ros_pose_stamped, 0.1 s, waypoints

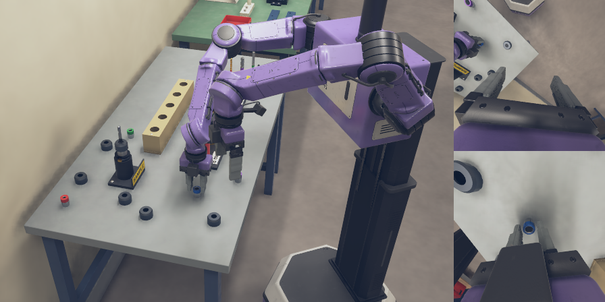R 525 -98 36, 0 0 -100, 84 -54 0, 34. L 514 156 321, 0 0 -100, 0 100 0, 94. Base. Camera 869 1127 1125, -27 -75 -60, -94 33 1
right_pose: {position: {x: 0.5254, y: -0.0975, z: 0.0364}, orientation: {x: -0.878, y: -0.478, z: -0.002, w: 0.000}}
right_gripper: {position: 0.0335}
left_pose: {position: {x: 0.5136, y: 0.1565, z: 0.3210}, orientation: {x: 0.000, y: 1.000, z: 0.000, w: 0.000}}
left_gripper: {position: 0.0940}
base: {forward: 0.0000, left: 0.0000, turn_left: 0.000}

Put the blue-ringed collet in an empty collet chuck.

right_pose: {position: {x: 0.5247, y: -0.0985, z: 0.0607}, orientation: {x: -0.881, y: -0.474, z: 0.001, w: 0.002}}
right_gripper: {position: 0.0008}
left_pose: {position: {x: 0.5140, y: 0.1558, z: 0.3214}, orientation: {x: 0.000, y: 1.000, z: 0.000, w: 0.000}}
base: {forward: 0.0003, left: 0.0000, turn_left: 0.001}
